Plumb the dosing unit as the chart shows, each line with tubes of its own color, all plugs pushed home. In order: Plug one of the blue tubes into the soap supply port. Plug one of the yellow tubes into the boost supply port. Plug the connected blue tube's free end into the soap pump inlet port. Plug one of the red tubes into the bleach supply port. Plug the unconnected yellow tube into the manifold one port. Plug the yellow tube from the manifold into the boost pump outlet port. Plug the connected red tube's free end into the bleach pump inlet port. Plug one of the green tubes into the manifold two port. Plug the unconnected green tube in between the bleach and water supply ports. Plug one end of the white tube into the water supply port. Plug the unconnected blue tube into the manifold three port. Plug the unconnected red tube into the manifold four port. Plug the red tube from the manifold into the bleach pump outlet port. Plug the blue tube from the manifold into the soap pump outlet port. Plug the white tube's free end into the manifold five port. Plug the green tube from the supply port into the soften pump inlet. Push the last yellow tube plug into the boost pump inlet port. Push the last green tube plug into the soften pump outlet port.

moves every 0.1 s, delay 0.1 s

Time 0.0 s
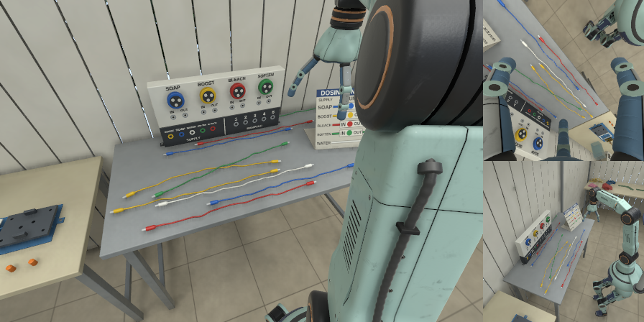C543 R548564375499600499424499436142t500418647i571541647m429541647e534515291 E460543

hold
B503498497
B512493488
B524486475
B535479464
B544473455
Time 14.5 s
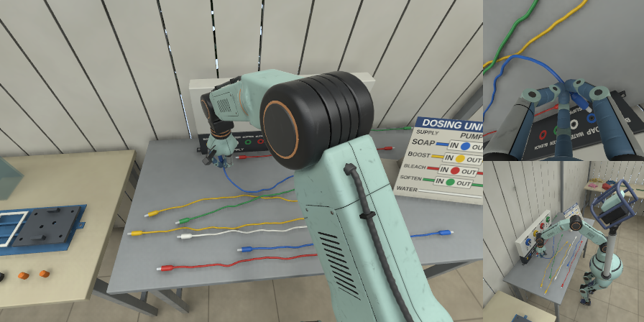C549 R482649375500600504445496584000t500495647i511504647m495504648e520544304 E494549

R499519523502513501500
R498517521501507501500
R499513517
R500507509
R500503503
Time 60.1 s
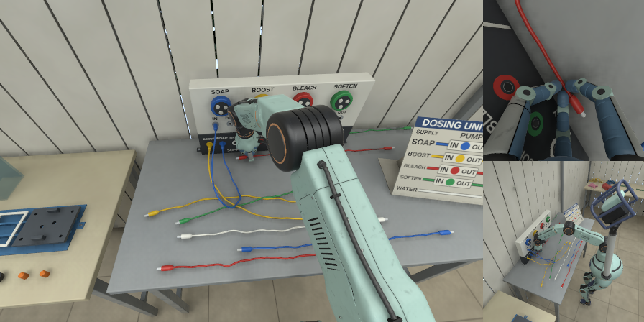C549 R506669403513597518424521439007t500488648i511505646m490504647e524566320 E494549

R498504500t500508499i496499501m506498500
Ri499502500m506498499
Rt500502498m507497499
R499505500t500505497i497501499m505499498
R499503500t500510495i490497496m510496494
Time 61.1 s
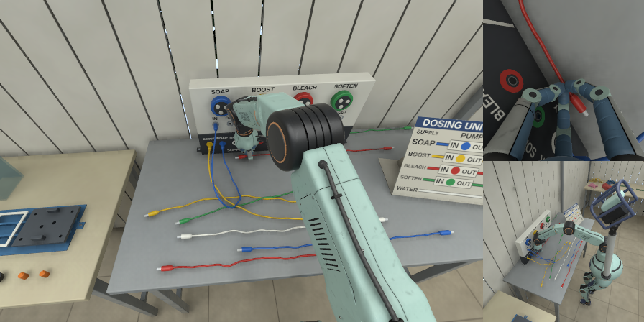C549 R505666403513597518424522439000t500495647i510504646m494503647e524565319 E494549

R500490500
R500496500
R500500500
hold
hold
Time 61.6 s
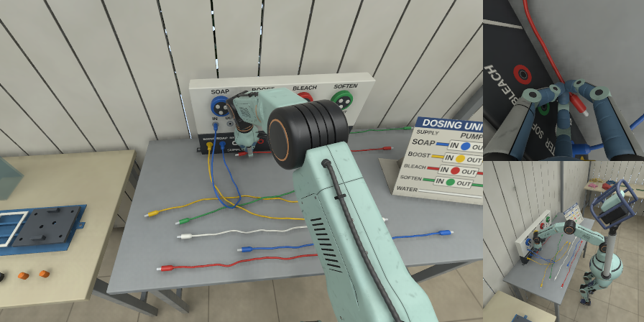C549 R505662403513597518424522439000t500495647i510504646m494503647e524562318 E494549

hold
hold
R500501500
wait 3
R500490496
R501480491
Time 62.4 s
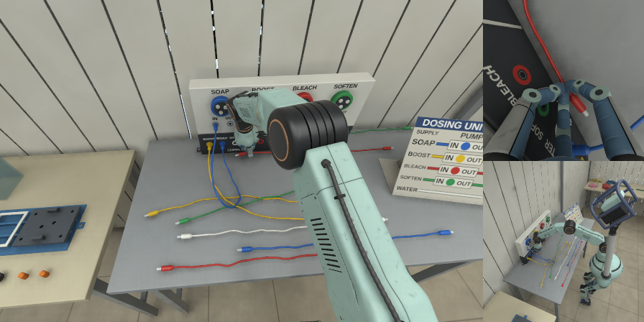C549 R505662403513597518424521439000t500495647i510504646m494503647e524563318 E494549

R502475479499503501500
R504475467499507501500
R505475458499510501500
R505477453498512502500
R506479451497513502500
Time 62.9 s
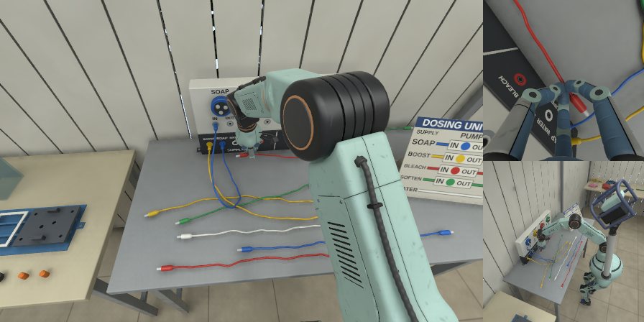C549 R507649387513598516417520448000t500495647i510504646m494504647e527546308 E494549

R506480450497515502500
R506480449498517502500
R506480450498517502500
R506481450498518503500
R506481451498519503500
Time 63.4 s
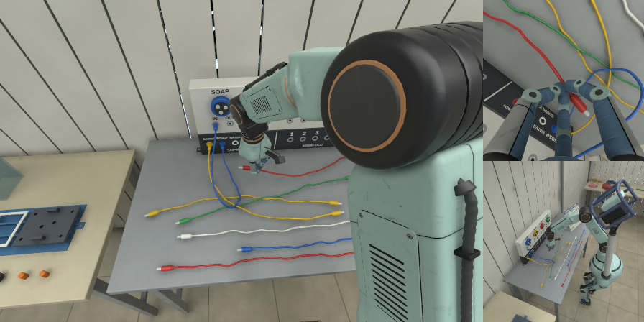C549 R511638360513599510405515474000t500495647i510504646m494504648e532527290 E494549

R507481452498519503500
R506482454498519503500
R506483455498518503500
R506482454498519503500
R507483457499519503500
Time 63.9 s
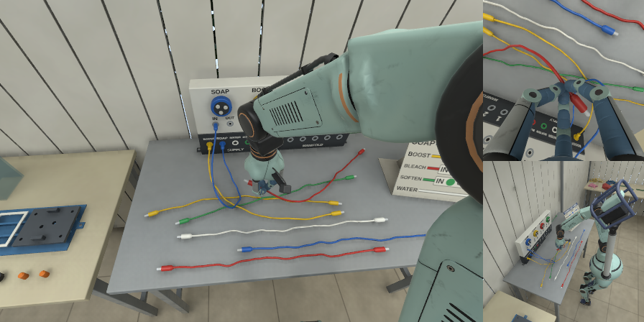C549 R514628334509599505401509508000t500495647i510504646m494504648e540515270 E494549

R509487464499519503500
R508500494499518504500
R507513525500519503500
R505519543500519503500
R504521547501519503500
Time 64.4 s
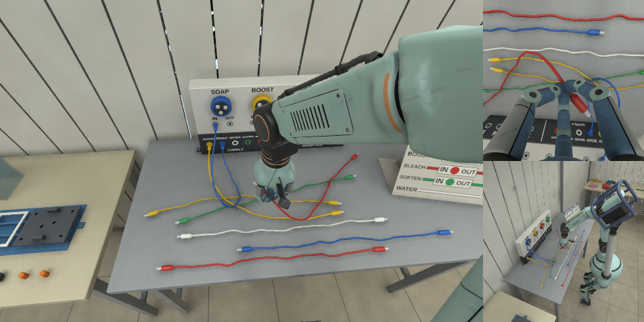C549 R518626328505600502408504538000t500495647i511504646m494504648e544512263 E494549

R504521547502518502500
R503520547502518502500
R503521549502518503500
R503522549502517502500
R503523550503517502500
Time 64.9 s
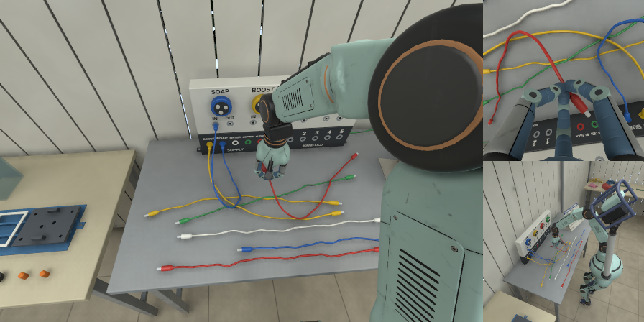C549 R520639356501600503429499570000t500495647i511504646m494504648e539523285 E494549

R502523548503515502500
R501524548503513502500
R500525547503512501500
R499524541502509501500
R499522534502506501500
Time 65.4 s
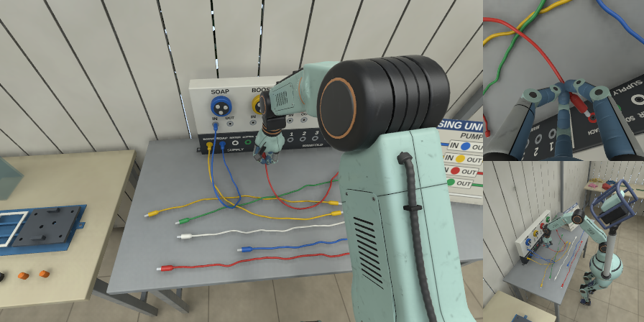C549 R520652382499600505449495586000t500495647i511504646m494504648e537539305 E494549

R498518525502503500500
R498514518
R498507510
hold
hold
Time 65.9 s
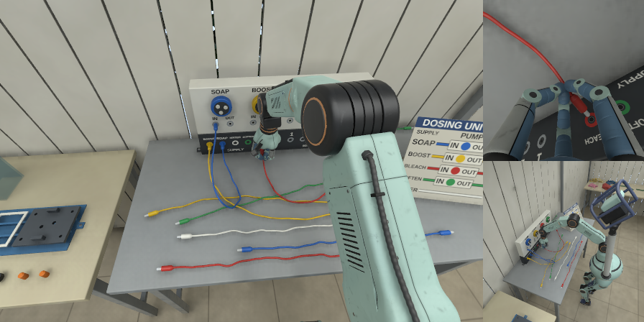C549 R519659392499600507453494588000t500495647i511504647m495504648e536552315 E494549

hold
R500501503501502500500
R499502507501503500500
R499501508
R499501506500501500500
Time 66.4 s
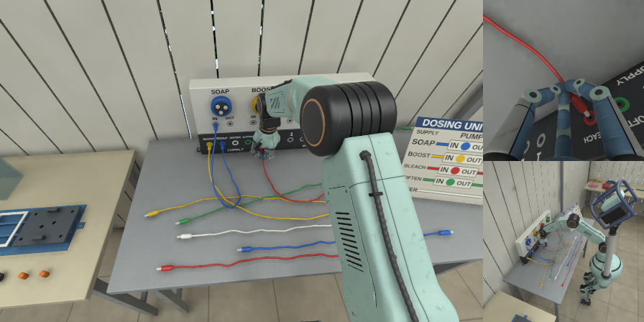C549 R519660394500600508455493589000t500495647i511504647m495504648e536553315 E494549

R500501505
R501501505
R501502504
R500502504
R500500502502503501500
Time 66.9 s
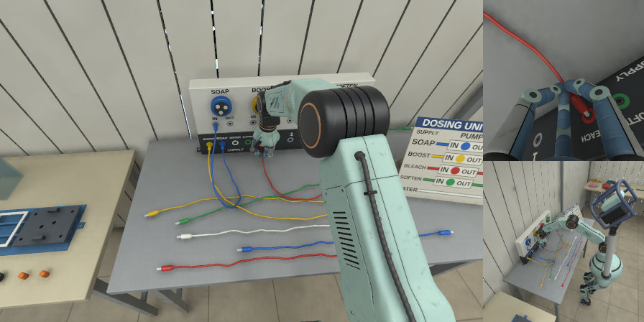C549 R519660397500600508455493589000t500495647i511504647m495504648e536555317 E494549

R500497500504505502500
R499496499505506502500
R499496499505506501500
R499496500504506501500
R499496500504506501500
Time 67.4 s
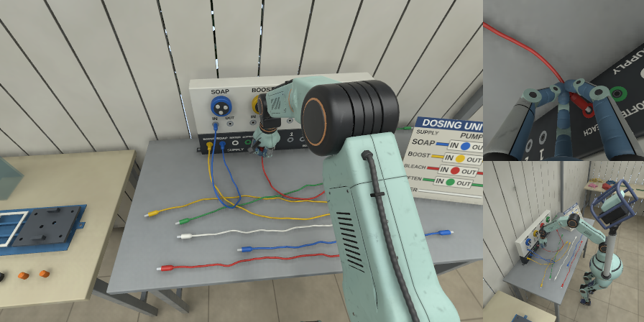C549 R519659397498599515464486592000t500495647i511504646m495504648e536552315 E494549

R499495501505506502500
R499495502505505502500
R499497503503503501500
R499499505
R500500507
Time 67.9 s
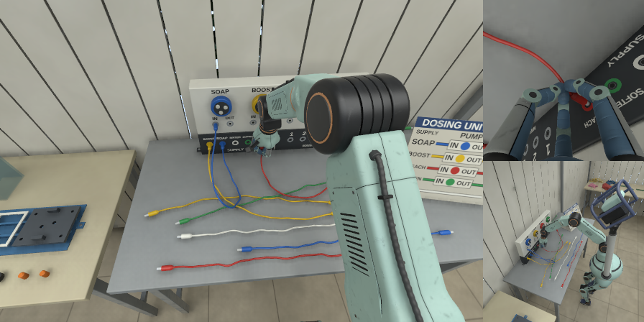C549 R518657397497598521473479594000t500495647i511503646m494504648e536548313 E494549

R500499507
hold
hold
R500499506
R500499509t500521487i475489483m525486480
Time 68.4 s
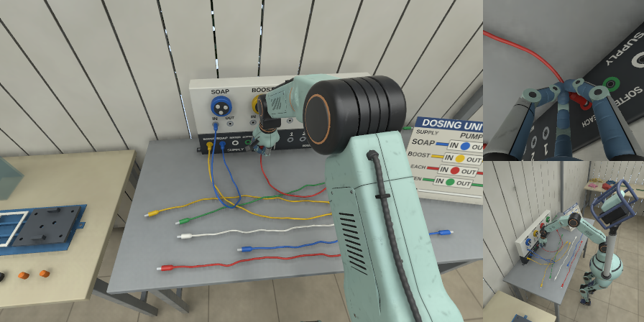C549 R518657399497598521473479594000t500494647i510503646m494503647e536549314 E494549

R500498510t500525484i471487478m529484475
R499498511t500525483m529484474
R499499512i471487478
R499500512
R500499511t500526483
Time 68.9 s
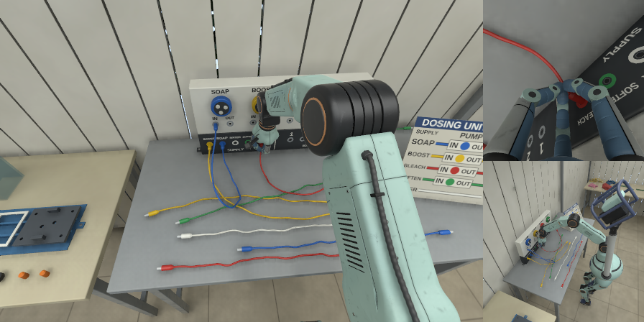C549 R518657401497598520473480594000t500494647i510501646m494502647e536552315 E494549

R500499510
Ri471489478
Rm529486475
R500499505
R501499500
R501500497
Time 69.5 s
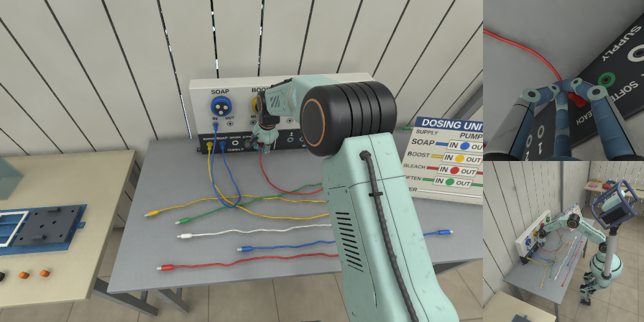C549 R518657402497598520473480594000t500493648i510500646m494500647e536552316 E494549

R501500495
R501499496
R501500498
hold
hold
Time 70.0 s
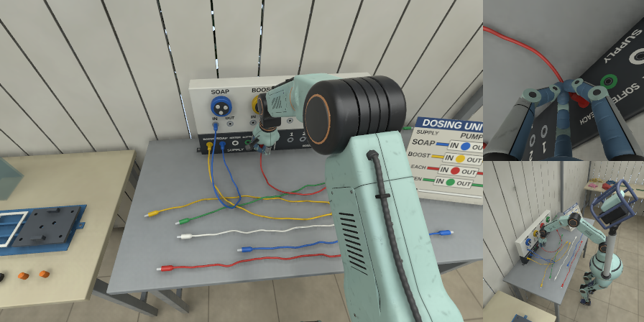C549 R518657399497598521473479594000t500494647i510502646m495502647e536549313 E494549

R500500500t500525483m529484475
Rt500517488i478491484m521488482
Rt500499496i495501495m503499494
Rt500485499i508508500m488507499
Rt500483500i510510501m485509500
Rt500482502i510510502m485509502
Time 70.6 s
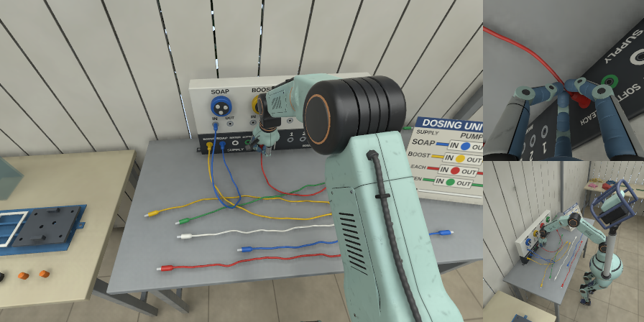C549 R518657399497598521473479594004t500491644i512503645m492504645e536550313 E494549

Rt500488501i506505501m493505501
Rt500497500i501501500m498501500
Rt500502500m501500500
Rt500504500i499499500
hold
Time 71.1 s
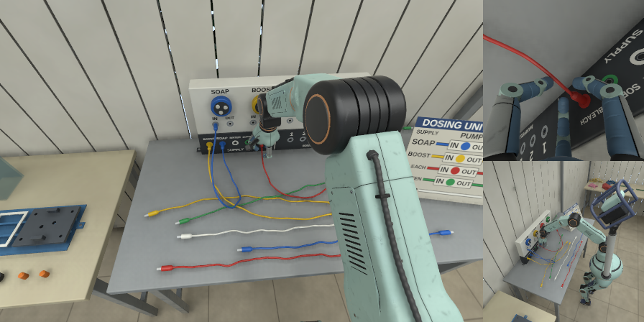C549 R518657399497598521473479594033t500474646i521512647m480512646e536549313 E494549

hold
hold
R501491494
R502480488500501500500
R506469484499505500500
R510463481498510499500
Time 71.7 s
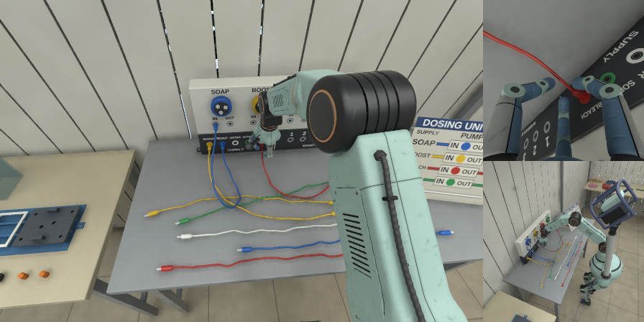C549 R519653396497598522473479594030t500477646i520512647m480512646e537545310 E494549

R514460480497514500500
R517460480497517500500
R520462481497519500500
R520467482497519500500
R522473481496519501500
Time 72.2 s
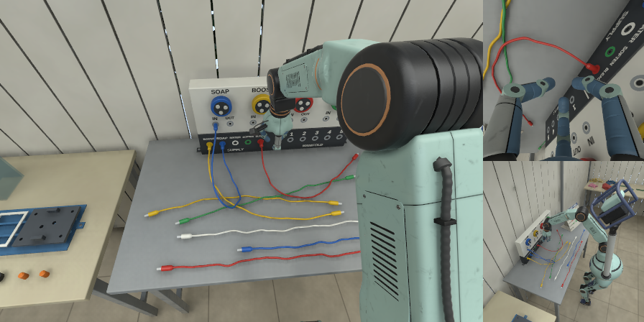C549 R527632386503598518499482598030t500477646i520512647m480512646e540532298 E494549

R524480480496518501500
R525485479497518501500
R526490478497519501500
R526495478497519501500
R527499478497519501500
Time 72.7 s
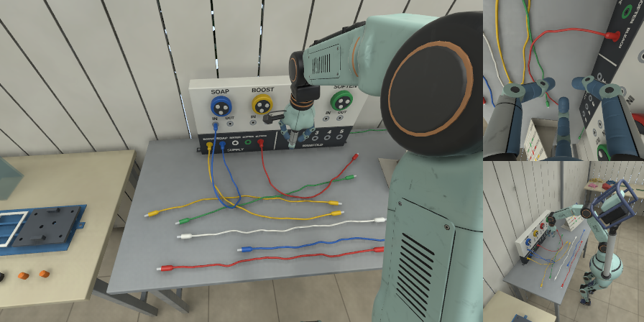C549 R540622375506599511533488594030t500477646i520512647m480512646e545524289 E494549

R527505479497518502500
R526510479497518502500
R524517480498518502500
R523522481498518502500
R522528482498518502500
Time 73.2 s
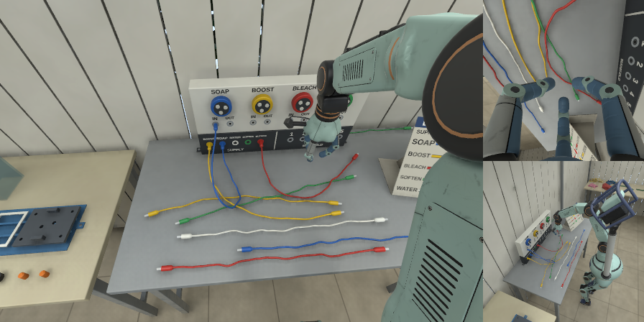C549 R554625363505600504564494577030t500477646i520512647m480512646e550521284 E494549

R520533484498518502500
R519540485498519502500
R517543486499517502500
R515541488500513502500
R512535490500509501500
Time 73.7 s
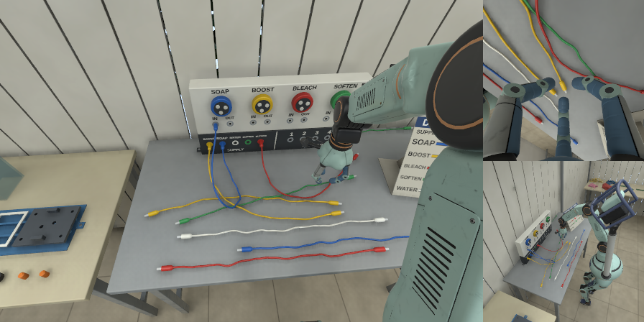C549 R565645354501600500586499551030t500477646i520512647m480512646e555525289 E494549

R508529493
R504521497500501500500
R501512499
R500504499
hold
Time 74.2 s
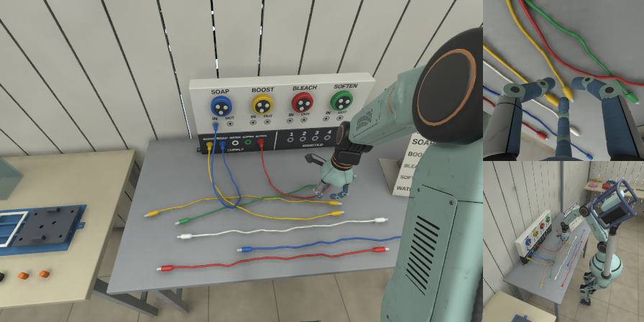C549 R569658351500600499590500543030t500477646i520512647m480512646e558529296 E494549

hold
hold
hold
R501507496500501500500
R502514492500503500500
R502517492500503500500
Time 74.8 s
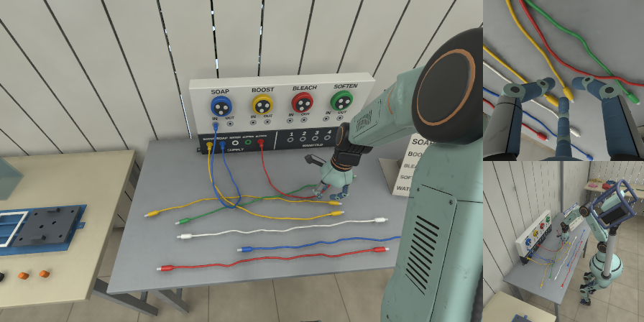C549 R569660350500600500590500543030t500477646i520512647m480512646e558530296 E494549

R501517494501503500500
R500514497
R500510499500501500500
R499506499
hold
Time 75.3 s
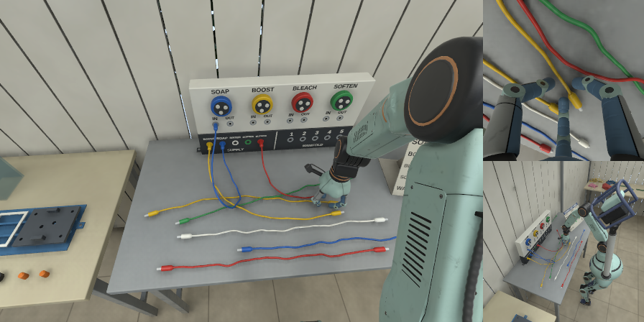C549 R569667348500600500592500539030t500477646i520512647m480512646e559533299 E494549

R500500500
hold
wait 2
R500501500t500504500i496497500m503498500
R500502500
R500502500t500504500i495497500m504498500
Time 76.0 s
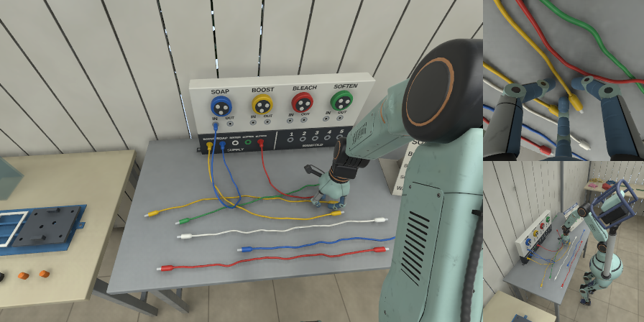C549 R569668348500600500592500539026t500479646i518510647m481511646e559533300 E494549

R500502499t500504500i495498500m504498500
Rt500504500i495498500m504498500
R501503499t500504500i496498500m504497500
Rt500504500i496498500
R502502500t500504500i496498500m503498500
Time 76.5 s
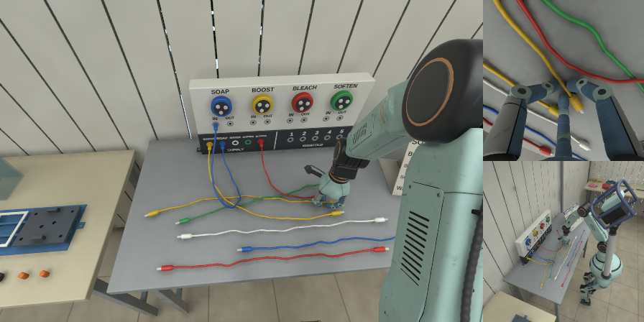C549 R569668348500600500592500539014t500485646i512507646m486508646e559533300 E494549

Rt500504500i496498500m504498500
R502503499t500505500i495498500m504498500
R502503499t500505500i495497500m505498500
R502503499t500506499i494497499m505497499
R502502499t500501499i498500499m506497499
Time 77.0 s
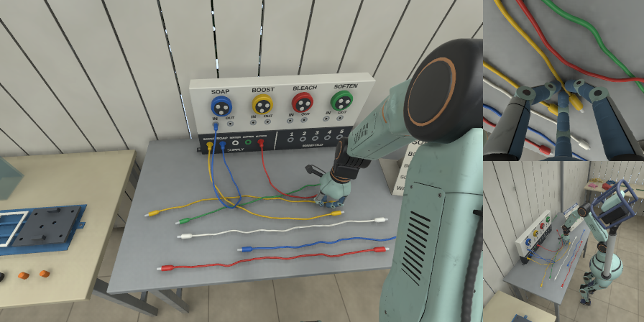C549 R570668348500600500592500539009t500487648i511505648m489506648e559533300 E494549

R501500499m507496499
R501495500m507497499
R500490500m507496498
R500486500t500503499i495499498m505498498
R500485500t500507497i488495495m510494494
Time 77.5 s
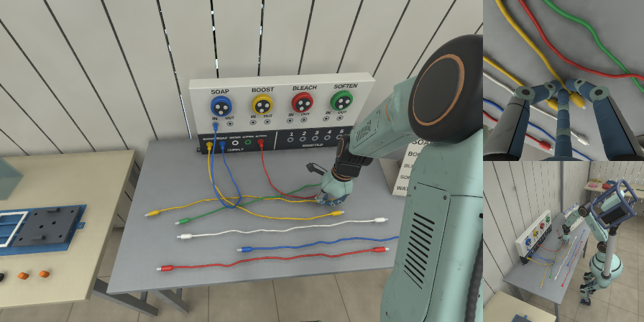C549 R570665347500600500592500539007t500487647i513505648m493504649e559532298 E494549

R500489500t500512494i482492490m516491489
Rt500514492i479490487m520489486
Rt500513493i479491487
hold
hold
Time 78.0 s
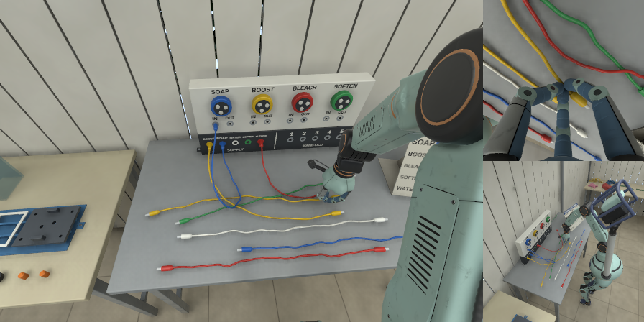C549 R570661347500600500592500539000t500492645i511503648m495502647e559529295 E494549

R500493501
R499482501
R498471504500496500500
R496463507500491500500
R494459510500486499500
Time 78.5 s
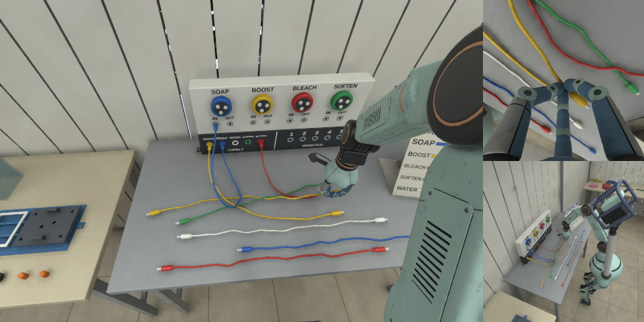C549 R570652349500600500590500543000t500492645i511503648m495502647e558526292 E494549

R493459512500483499500
R494464512500483499500
R495467512500482499500
R494469512500482499500
R494471512500482499500
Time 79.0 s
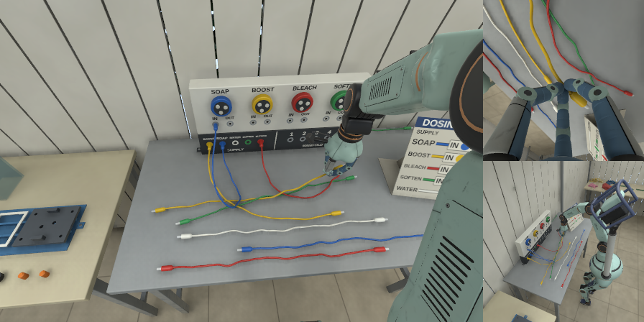C549 R566632355502600501572498569000t500492645i511503648m495502647e555521283 E494549

R493473513500482500500
R492476515500482500500
R491482518500482499500
R489489521500482499500
R488500522500482500500
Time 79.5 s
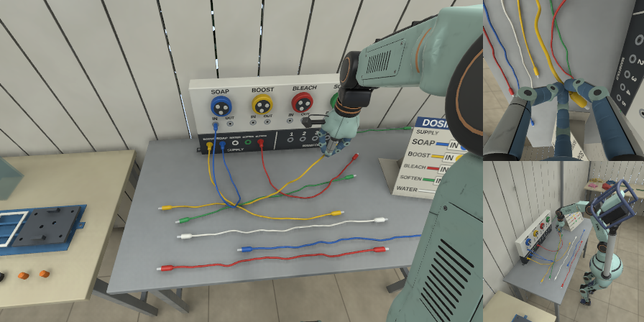C549 R562620363502600502548497588000t500492645i511503648m495502647e553520282 E494549

R489511521501483500500
R490520519501483499500
R491523517501482499500
R492526515501482500500
R493527514501482500500
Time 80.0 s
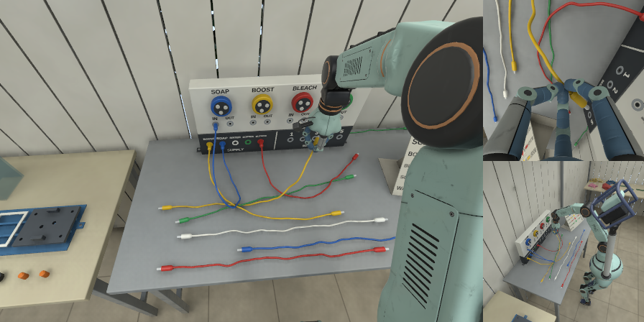C549 R556628374502600504512496599000t500492645i511504648m495502647e552526292 E494549

R494529514501482500500
R494530516501482500500
R493532519501482500500
R493534523501482500500
R494531525502485500500
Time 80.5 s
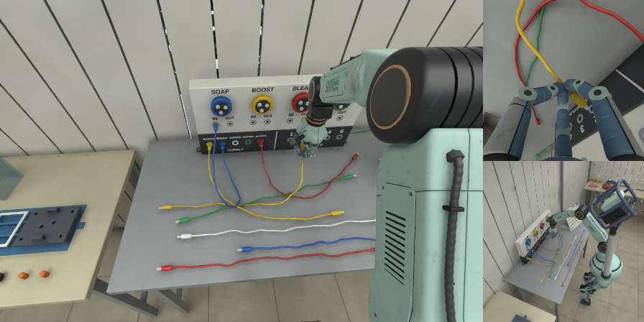C549 R553643382501600505481495598000t500492645i511504648m495502647e551536303 E494549

R496528525502489500500
R497521522501494500500
R498516518
R499509511
hold
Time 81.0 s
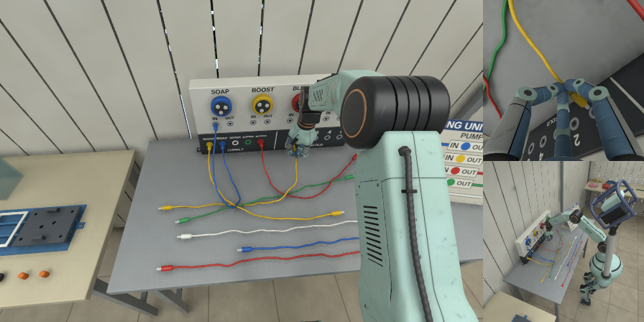C549 R550657395499600506465494593000t500492645i511504648m495502647e550550315 E494549

hold
hold
hold
R500498503500499500500
R499497506
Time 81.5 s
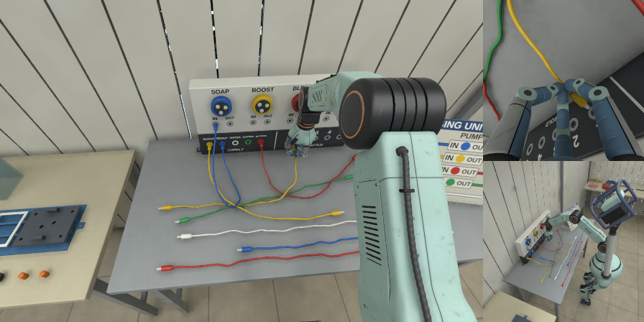C549 R550657395499600507465494593000t500492645i511504648m495502647e550551315 E494549

R499498507501499500500
R499499506501499500500
R500500506
R501502505
R501503504
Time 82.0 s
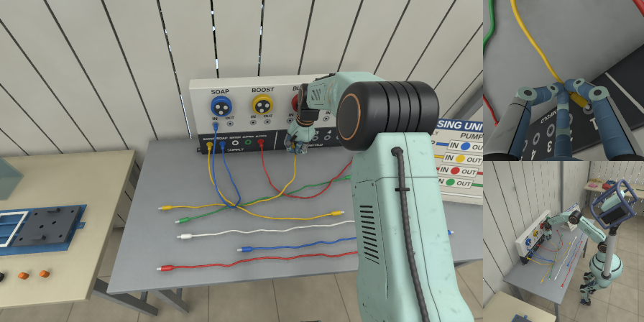C549 R550656399499600507463493593000t500492645i511504648m495502647e550553317 E494549

R501502504
R500500502504503501500
R499499500508505502500
R498498500509506502500
R499498501508506502500
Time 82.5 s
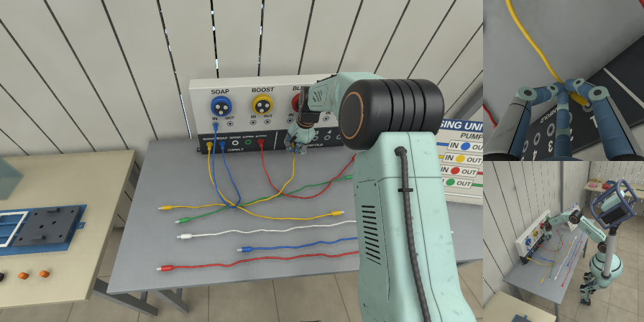C549 R550657400498599513467487594000t500492645i511504648m495501647e551551316 E494549

R499499503505504501500
R499499505
R499500506501501500500
R500500506
R500500505
